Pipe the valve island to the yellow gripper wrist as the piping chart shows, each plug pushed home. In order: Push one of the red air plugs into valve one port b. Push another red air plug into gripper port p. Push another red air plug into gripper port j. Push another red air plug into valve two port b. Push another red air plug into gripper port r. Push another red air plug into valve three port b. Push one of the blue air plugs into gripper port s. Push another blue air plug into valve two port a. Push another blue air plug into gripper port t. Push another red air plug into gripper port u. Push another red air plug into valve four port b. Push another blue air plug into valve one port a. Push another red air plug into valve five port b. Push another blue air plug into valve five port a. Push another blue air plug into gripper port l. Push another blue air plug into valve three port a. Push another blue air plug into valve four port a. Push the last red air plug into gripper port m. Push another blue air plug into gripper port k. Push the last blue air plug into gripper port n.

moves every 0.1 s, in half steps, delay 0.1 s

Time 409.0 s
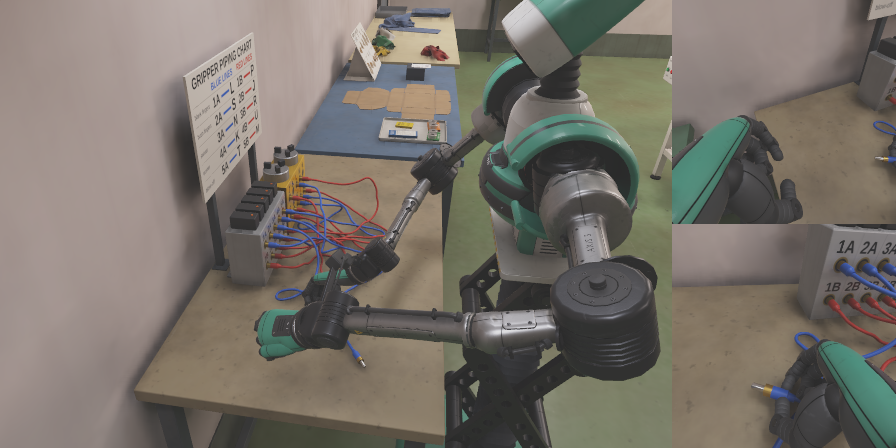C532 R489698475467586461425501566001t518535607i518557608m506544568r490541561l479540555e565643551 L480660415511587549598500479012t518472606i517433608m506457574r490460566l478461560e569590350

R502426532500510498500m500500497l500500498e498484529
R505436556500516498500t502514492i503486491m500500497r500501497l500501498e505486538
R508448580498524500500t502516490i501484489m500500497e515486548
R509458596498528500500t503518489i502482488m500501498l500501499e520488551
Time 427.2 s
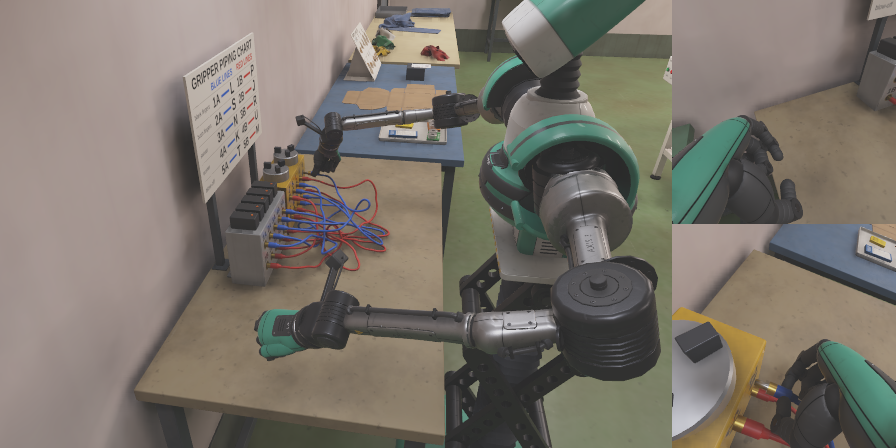C532 R484681613463592486521523595000t517535605i519557608m507545563r490543556l478542551e581618591 L480660415511587549598500479012t518472606i517433608m506457574r490460566l478461560e569590350

R490498502502508512500
R492496502505510513500
R493496504505510515500
R492496502505508513500
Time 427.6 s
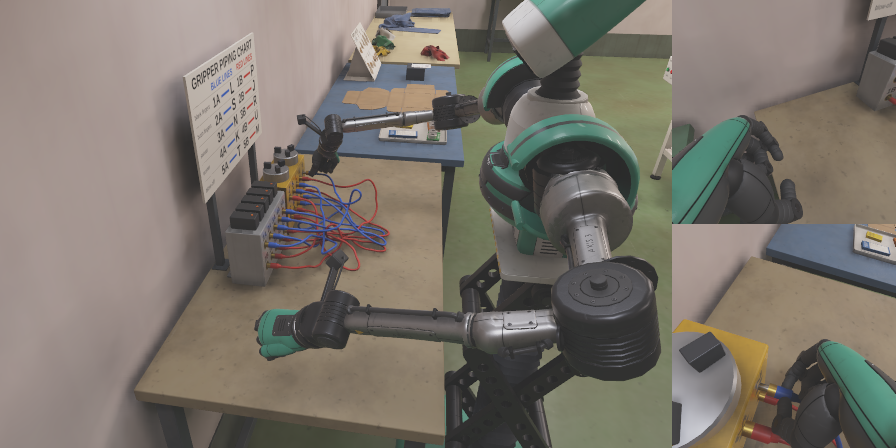C532 R483680614455589491525523594000t515535606i518557608m507545563r490543556l478542551e582619591 L481660415511587549598500479012t518472606i517433608m506457574r490460566l478461560e569590350

R492496502504506509500
hold
hold
R496496501500500502500
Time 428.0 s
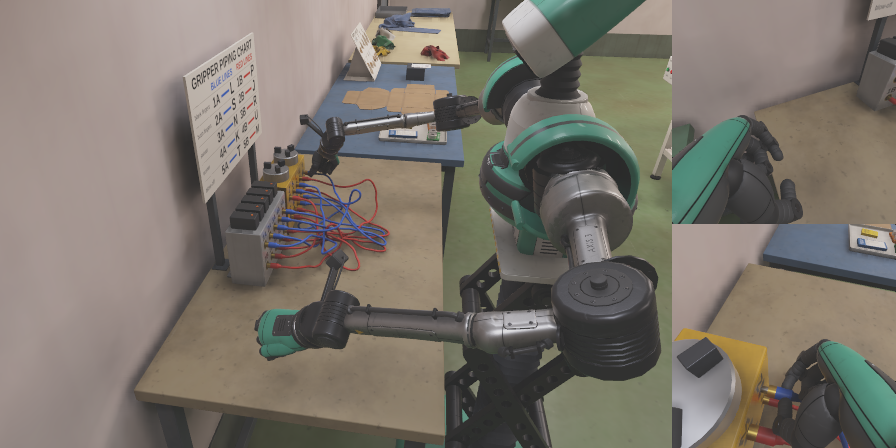C532 R482680614451587493527522594000t515535606i519557608m507545563r490543556l478542551e582619591 L480660415511587549598500479012t518472606i517433608m506457574r490460566l478461560e569590350

R498496500
hold
hold
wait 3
R490496502500502502500
